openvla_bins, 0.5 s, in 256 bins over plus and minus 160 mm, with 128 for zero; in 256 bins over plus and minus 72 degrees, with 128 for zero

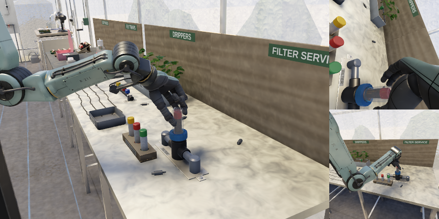R 39 21 933, 50 86 14, 36 -35 87, 63, tips 19 15 149, 31 98 150, 8 97 150, -14 48 80. Base. Camera 500, -5 -94 -35

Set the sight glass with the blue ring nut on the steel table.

128 128 128 128 128 128 93 128 138 128 128 118 128 128 119 128 128 128 128 128 128 128
